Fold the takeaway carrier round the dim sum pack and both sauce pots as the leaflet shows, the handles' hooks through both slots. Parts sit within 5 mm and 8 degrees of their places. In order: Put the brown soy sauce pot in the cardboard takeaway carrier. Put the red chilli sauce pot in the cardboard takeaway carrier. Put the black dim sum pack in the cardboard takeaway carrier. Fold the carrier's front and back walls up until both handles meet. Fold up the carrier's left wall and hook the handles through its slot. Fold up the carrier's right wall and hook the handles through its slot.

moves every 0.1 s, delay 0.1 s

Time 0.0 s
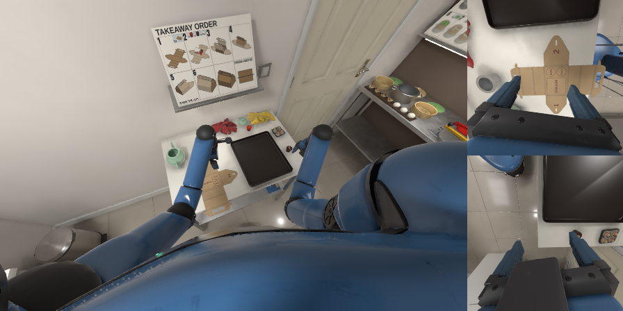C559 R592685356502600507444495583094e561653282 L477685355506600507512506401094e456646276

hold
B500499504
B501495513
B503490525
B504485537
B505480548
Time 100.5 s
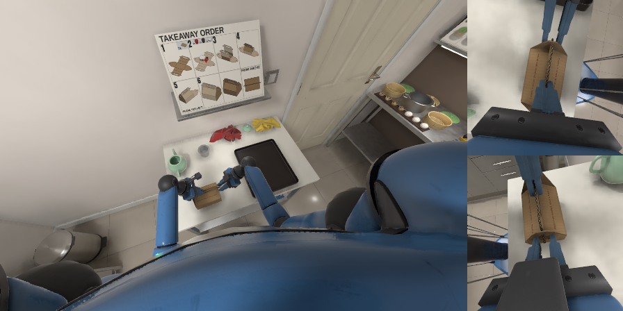C559 R482711325437575477465500594020e549656265 L460705317539591515535500406003e447657229

R498499499
R498499499
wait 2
L502499500
R499500499 L502498500
R501500500
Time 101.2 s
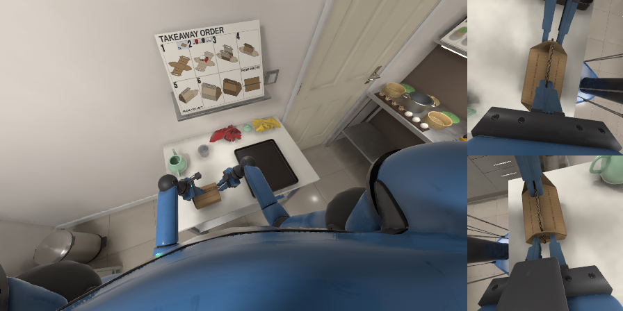C559 R482711325438575476465501594020e548656266 L459705316539591515535500406003e447657229

R504501501
R506501502
R506500502 L500500500500500500514
R504500501 L500500500500500500505
L500499500500500500527
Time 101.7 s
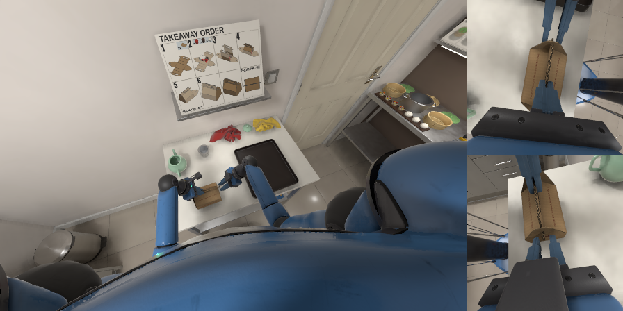C559 R484711326437574476465501594020e549656266 L460704317540591515535500406003e447657229

hold
hold
hold
hold
hold
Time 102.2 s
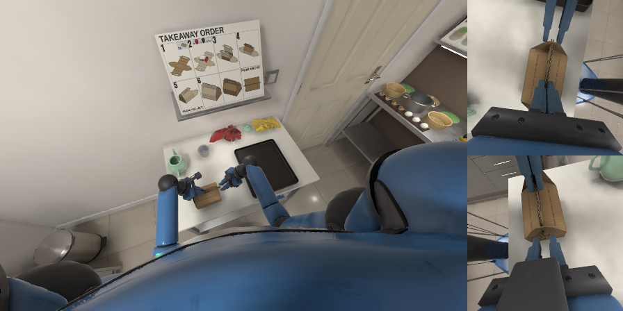C559 R485711326437574476465501594020e549656266 L460704317540591515535500406007e447657229

hold
hold
hold
hold
R501499500 L500498499500500500510
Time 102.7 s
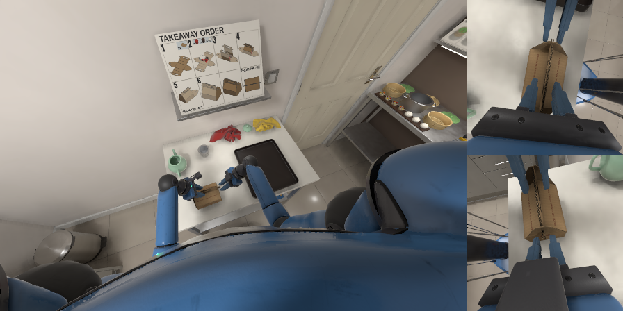C559 R485711326437574476465501594020e549656266 L460704317540591515535500406030e447657229

R509494503501500498500 L498486499
R517487506502500496500 L495474498
R521481508503500494500 L485472495
R521476508503500491500 L474477490
R520472507503500490500 L465484486
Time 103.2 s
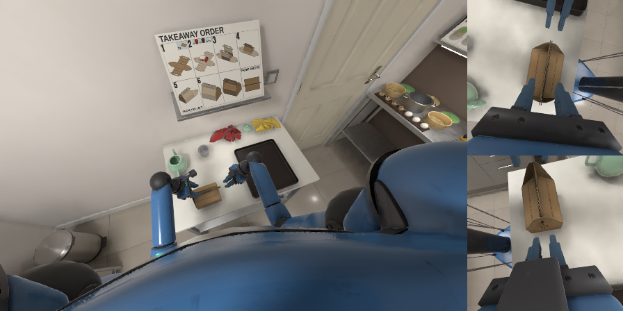C559 R492705329443580479465500594020e549656265 L455694315540591515535500406040e447657229

R517473506503500490500 L462491485
R510483504502500493500 L475496491
R503494502 L491499497
hold
hold
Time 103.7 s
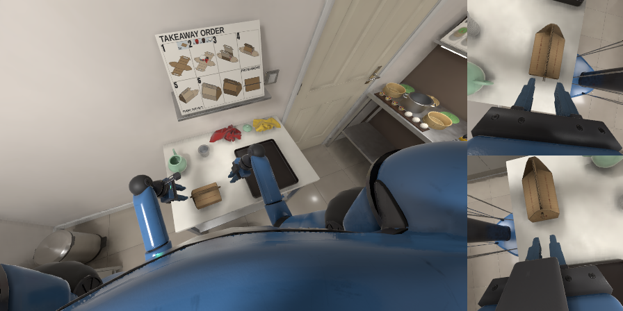C559 R498695331453586482465500594020e549656266 L442690310540590515535500406040e448657229

hold
hold
hold
hold
R500499499
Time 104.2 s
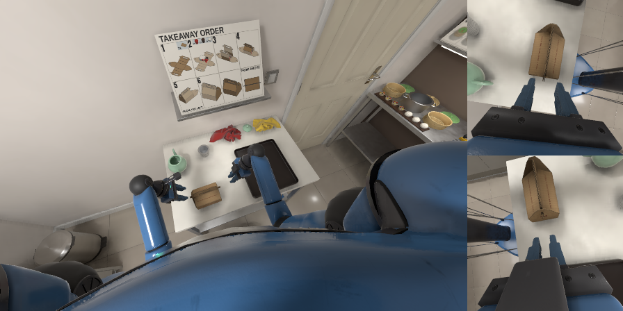C559 R498695331453586482465501594020e549656266 L442690310540591515535500406040e448657229

R500499499
hold
hold
hold
hold
hold
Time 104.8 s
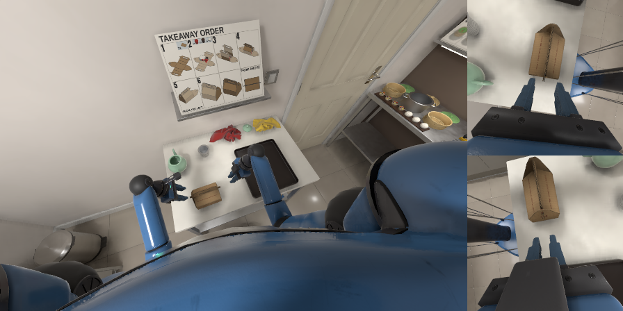C559 R498695331453586482465501594020e549656266 L442690310540591515535500406040e448657229

hold
hold
hold
hold
hold
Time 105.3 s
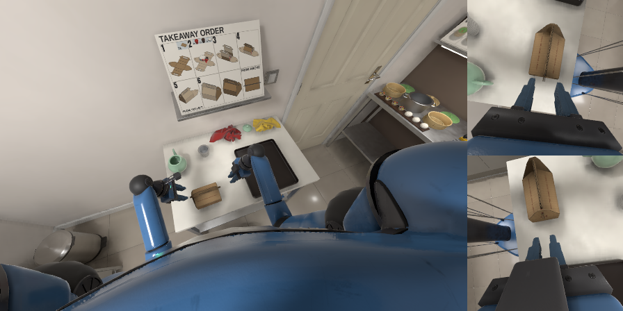C559 R498695331453586482465501594020e549656266 L442690310540591515535500406040e448657229

done
